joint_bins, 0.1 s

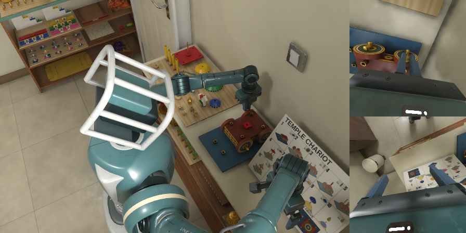R joints -22 135 28 113 -52 74 -143, 392 -277 345, 0 0 -100, 0 100 0, 110. L joints 59 30 -48 59 54 -96 -64, 585 296 102, 0 0 -100, 99 15 0, 10. Torso joints 445. Base. Camera 60 -592 1238, 13 64 -76, 95 -30 -9

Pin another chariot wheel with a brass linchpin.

128 128 128 128 128 128 128 255 128 128 128 127 128 129 128 1 128 128 128 128
